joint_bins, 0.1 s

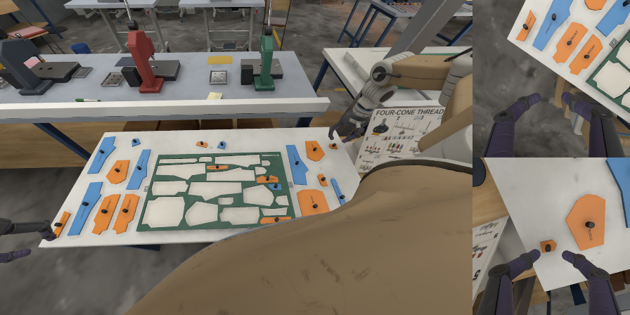R joints 92 77 -119 62 -65 14 34, 273 -655 65, 0 2 -100, 73 69 1, 35, tips 0 -26 146, 0 25 146. L joints 122 55 -127 120 -72 10 -108, 330 362 184, 0 0 -100, 19 -98 0, 33, tips 0 25 146, 0 -25 147. Torso joints 566. Base. Head -28 56. Camera 80 -35 603, 49 -26 -83, -47 -88 0

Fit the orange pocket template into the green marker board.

122 126 128 124 133 131 129 71 128 128 128 128 128 128 128 128 128 128 128 128 128 67 128 128 128 128 128 128 128 128 128 128 128 128
